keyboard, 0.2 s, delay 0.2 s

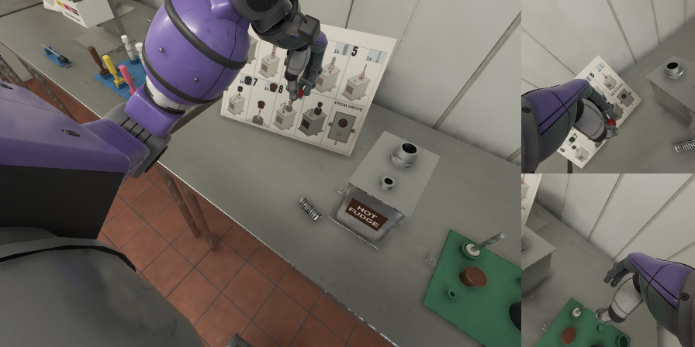R 454 332 179, -2 100 -2, 57 3 82, 52, tips 15 13 124, 24 80 125, 6 80 125, -10 40 66. L 72 286 394, 0 100 0, -68 0 -73, 11, tips 15 -30 125, 24 -56 126, 7 -55 126, -10 -42 58. Base. Head 34 54. Camera 1400, 0 81 58, 100 0 0

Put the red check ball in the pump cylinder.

L> x11 B 4 -1 0.8
